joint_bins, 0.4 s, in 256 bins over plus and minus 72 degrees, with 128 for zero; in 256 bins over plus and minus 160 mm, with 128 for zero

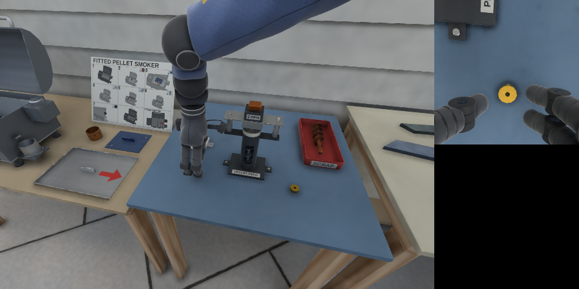R joints 125 -5 -108 112 -57 25 18, 514 249 59, 0 0 -100, -98 -19 0, 40, tips 0 -32 176, 15 30 178, -15 30 178. Torso joints 464. Base. Camera 134 31 508, 70 28 -65, 37 -93 0

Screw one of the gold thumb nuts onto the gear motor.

125 126 126 128 128 124 128 51 128 132 128 128 124 128 128 125 128 128 128 128 128
